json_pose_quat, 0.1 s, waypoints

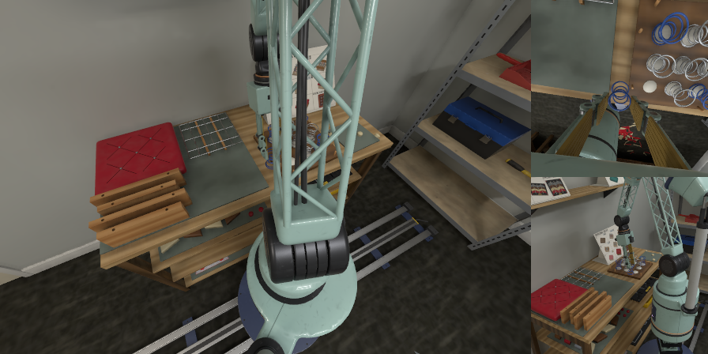R 271 -308 142, -18 16 -97, -54 -84 -3, 54. Base. Head -58 54. Camera 19 148 687, 31 -50 -81, -85 -53 0
{"arm": {"position": [0.271, -0.308, 0.142], "rotation": [0.050, -0.954, 0.275, 0.111], "gripper": 0.054}, "base": [0.000, 0.000, 0.000], "head": [-1.012, 0.944]}

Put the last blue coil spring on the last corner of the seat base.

{"arm": {"position": [0.238, -0.372, 0.149], "rotation": [0.031, -0.955, 0.272, 0.112], "gripper": 0.042}, "head": [-1.007, 0.943]}
